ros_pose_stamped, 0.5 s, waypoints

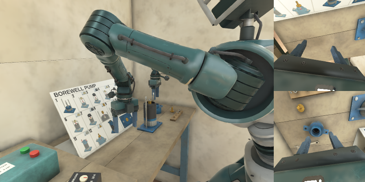R 511 -361 120, 0 -1 -100, -12 99 0, 62. L 439 94 100, 1 0 -100, -39 -92 0, 82. Base. Camera 37 639 410, 52 -83 -22, -85 -52 -3
right_pose: {position: {x: 0.5109, y: -0.3611, z: 0.1199}, orientation: {x: 0.063, y: -0.998, z: 0.002, w: 0.001}}
right_gripper: {position: 0.0616}
left_pose: {position: {x: 0.4388, y: 0.0939, z: 0.0997}, orientation: {x: 0.980, y: -0.197, z: 0.005, w: 0.002}}
left_gripper: {position: 0.0816}
base: {forward: 0.0000, left: 0.0000, turn_left: 0.000}

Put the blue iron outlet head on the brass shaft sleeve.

right_pose: {position: {x: 0.5151, y: -0.3758, z: 0.0841}, orientation: {x: 0.147, y: -0.989, z: 0.006, w: -0.001}}
left_pose: {position: {x: 0.4388, y: 0.0941, z: 0.0999}, orientation: {x: 0.980, y: -0.197, z: 0.005, w: 0.002}}
base: {forward: -0.0002, left: 0.0000, turn_left: 0.000}
